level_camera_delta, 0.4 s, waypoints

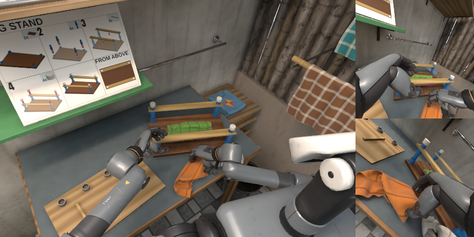R 155 887 590, -4 100 4, -72 -6 69, 59, tips 17 9 124, 27 85 125, 6 85 125, -16 85 121. L -5 707 568, 76 56 33, 25 21 -94, 44, tips 17 -17 123, 26 -77 124, 6 -77 124, -15 -77 121. Base. Camera 1730, 5 71 70, 100 -7 0

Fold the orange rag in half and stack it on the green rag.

R499510500500500500500t500500500i500500500m500500500r500500500 L500500500500500500501t500500500i500500500m500500500r500500500 B500500500
